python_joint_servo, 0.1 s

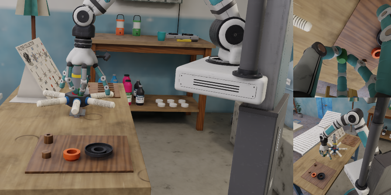R joints -35 27 109 5 42 -70, 476 307 167, 0 7 -100, -20 98 7, 16, tips 0 -15 146, 89 -29 145, 10 13 146, -10 13 146, -90 -29 145. Torso joints 667. Base. Camera -267 1235 482, 44 -85 -27, -88 -47 6
arm.servo_j([-0.608, 0.477, 1.898, 0.084, 0.729, -1.228])
arm.gripper.move(0.016)
arm.move_thumb(0.000, -0.015, 0.146)
arm.move_index(0.089, -0.029, 0.145)
arm.move_middle(0.010, 0.013, 0.146)
arm.move_ring(-0.010, 0.013, 0.146)
arm.move_little(-0.090, -0.029, 0.145)
torso.move(0.667)
base.move(0.000, 0.000, 0.000)

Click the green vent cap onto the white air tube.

arm.servo_j([-0.496, 0.426, 1.901, 0.099, 0.788, -1.452])
arm.gripper.move(0.001)
arm.move_thumb(0.000, -0.006, 0.141)
arm.move_index(0.089, -0.029, 0.144)
arm.move_middle(0.005, 0.006, 0.142)
arm.move_ring(-0.005, 0.006, 0.142)
arm.move_little(-0.089, -0.029, 0.145)
